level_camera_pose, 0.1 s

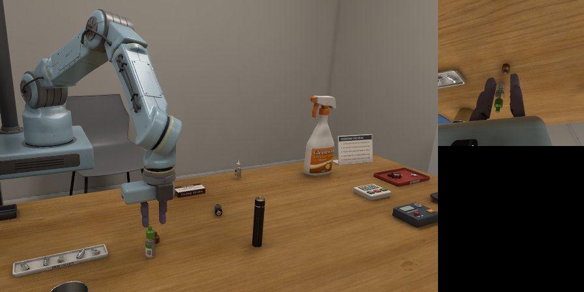R -117 377 719, 0 100 1, 89 0 45, 26. Camera 431, 1 28 96, 100 -3 0
R471594430500600501589500545026

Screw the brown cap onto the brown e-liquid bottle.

R471597429500600501589500545026
